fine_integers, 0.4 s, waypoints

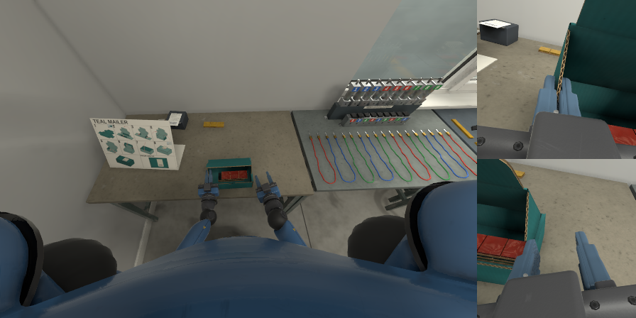R 423 -144 157, 95 7 -31, 17 -94 29, 45. L 483 123 118, 100 2 -1, 2 -100 1, 6. Base. Camera 98 -5 858, 53 -4 -85, -7 -100 0
42322,-14393,15725,23931,4666,17594,4533,48328,12270,11774,-22341,-389,-22035,632,0,0,0

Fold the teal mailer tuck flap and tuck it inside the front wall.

43374,-14645,19676,23192,7852,15731,4533,48346,12251,11732,-22349,-390,-22024,0,-14,4,1
